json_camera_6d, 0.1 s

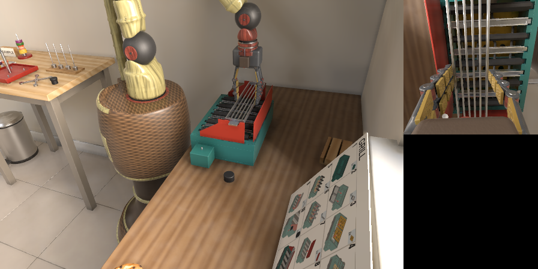R 166 -139 1086, 8 83 55, -92 -15 35, 65. Base. Camera 1458, -6 -83 -55
{"arm": {"position": [0.166, -0.139, 1.086], "rotation": [-0.378, 0.537, -0.754, -0.923, -0.151, 0.354], "gripper": 0.065}, "base": [0.000, 0.000, 0.000]}

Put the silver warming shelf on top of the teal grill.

{"arm": {"position": [0.166, -0.136, 1.088], "rotation": [-0.377, 0.537, -0.754, -0.923, -0.151, 0.354], "gripper": 0.076}, "base": [0.000, 0.000, 0.000]}
